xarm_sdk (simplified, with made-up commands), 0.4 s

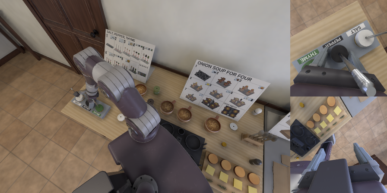R 238 -331 1174, 0 -1 -100, 0 -100 1, 94. L -113 609 907, -41 9 -91, 21 98 0, 65. Base. Head 55 60. Camera -23 56 1690, 29 41 -87, 82 -57 0
right.set_servo_cartesian([238.5, -331.4, 1173.9, 179.4, -0.1, 0.0])
right.set_gripper_position(850)
left.set_servo_cartesian([-112.5, 608.6, 906.9, 179.8, -24.9, 167.8])
left.set_gripper_position(585)
base.move(0.0, 0.0, 0.0)
head.move(55.1, 60.0)

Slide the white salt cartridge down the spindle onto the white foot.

right.set_servo_cartesian([238.5, -331.1, 1174.0, 179.4, 0.0, 0.0])
left.set_servo_cartesian([-112.5, 609.1, 917.7, 179.8, -24.8, 167.8])
left.set_gripper_position(584)
base.move(0.1, -0.1, 0.0)
head.move(54.9, 59.9)
